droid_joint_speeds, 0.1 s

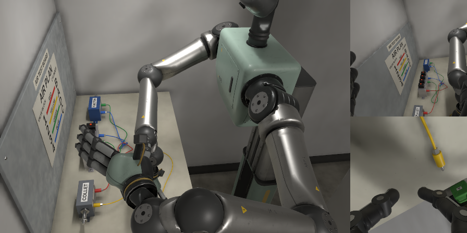R joints 70 -7 -102 77 -60 -24 26, 440 186 956, 14 23 -96, -80 60 3, 23, tips 0 -21 145, 23 102 130, 0 20 146, -23 102 129. L joints 28 79 2 93 -59 62 131, 511 360 1484, 28 -96 -10, -91 -23 -34, 126, tips 0 76 145, 23 -74 147, 0 -74 147, -23 -74 147. Torso joints 937. Base. Camera 472 839 1939, -15 -76 -63, -99 15 5

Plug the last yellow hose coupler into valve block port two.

[-0.03, -0.08, -0.40, 0.03, 0.47, 0.24, -1.03, 0.81, 0.000, 0.000, 0.000, 0.000, 0.000, 0.000, 0.000, 0.000, 0.000, 0.000, 0.000, 0.000, -0.07, -0.02, 0.04, 0.01, -0.01, -0.02, -0.03, 0.00, 0.000, 0.000, 0.000, 0.000, 0.000, 0.000, 0.000, 0.000, 0.000, 0.000, 0.000, 0.000, 0.018, 0.000, 0.000, 0.00]
